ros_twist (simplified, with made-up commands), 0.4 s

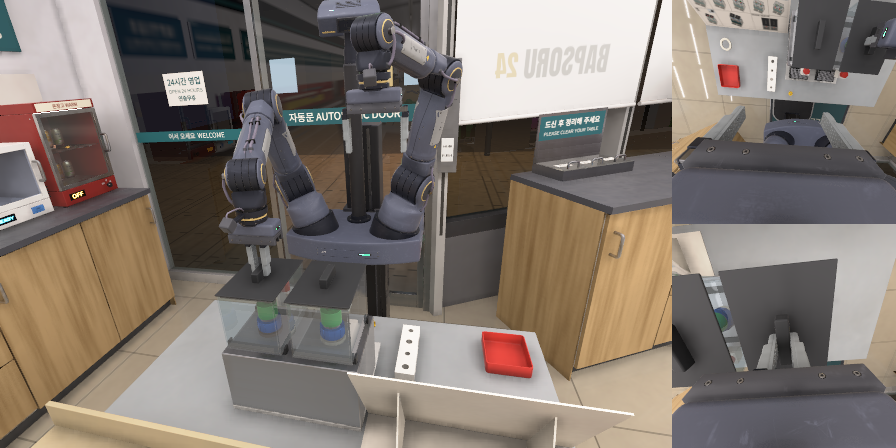R 558 -103 1059, 0 0 -100, 0 -100 0, 17. L 421 148 1310, 0 0 -100, 0 -100 0, 110. Base. Camera 1234 289 1460, -89 -27 -37, -26 96 -7

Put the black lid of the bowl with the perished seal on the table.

right_twist: {linear: {x: 0.008, y: -0.031, z: 0.080}, angular: {x: 0.00, y: 0.01, z: -0.04}}
right_gripper: {position: 0.000}
left_twist: {linear: {x: 0.000, y: 0.000, z: 0.000}, angular: {x: 0.00, y: 0.00, z: 0.00}}
left_gripper: {position: 0.110}
cmd_vel: {linear: {x: 0.000, y: 0.000}, angular: {z: 0.000}}
